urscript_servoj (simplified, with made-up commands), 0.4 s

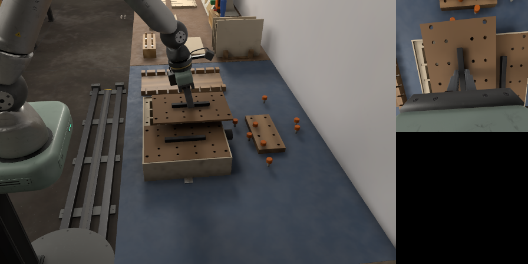R joints -18 26 -1 116 -10 29 26, 515 129 881, 19 -3 -98, -1 -100 3, 14. Torso joints 482. Base. Camera 402 -780 1458, 12 79 -60, 99 -14 1
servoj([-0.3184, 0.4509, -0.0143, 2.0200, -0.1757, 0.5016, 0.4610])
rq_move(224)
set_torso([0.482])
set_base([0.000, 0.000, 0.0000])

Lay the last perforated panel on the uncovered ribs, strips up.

servoj([-0.4499, 0.4600, -0.0381, 2.0657, -0.1983, 0.4679, 0.6043])
rq_move(255)
